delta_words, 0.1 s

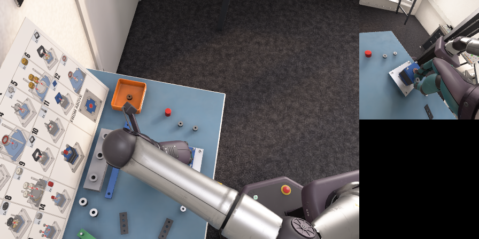R 29 818 262, 0 100 1, 97 0 23, 9, tips 14 34 124, 24 58 126, 6 58 125, -10 42 56, -22 42 51. Base. Camera 925, 5 91 42, 100 -6 0

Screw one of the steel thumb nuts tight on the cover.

R up 12 tipaway 0 open 6t500498500i500502499m500504500r500499500l501499501 B500500500
